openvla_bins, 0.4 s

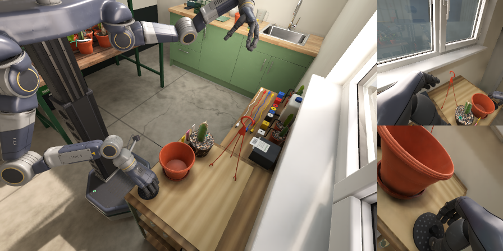R -170 253 736, -6 76 65, 93 27 -23, 38, tips 15 20 125, 21 73 125, 4 72 126, -12 74 121, -27 74 109. L 198 -343 714, -51 83 24, -61 -54 57, 96, tips 15 12 123, 21 -106 124, 4 -106 125, -13 -107 122, -28 -104 102. Base. Camera 769, 9 -68 -73

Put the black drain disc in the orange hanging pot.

127 133 134 128 128 128 54 128 134 128 128 123 128 128 122 128 128 124 128 128 123 128 128 128 128 128 128 128 255 128 128 128 128 128 128 128 128 128 128 128 128 128 128 128 128 128 128
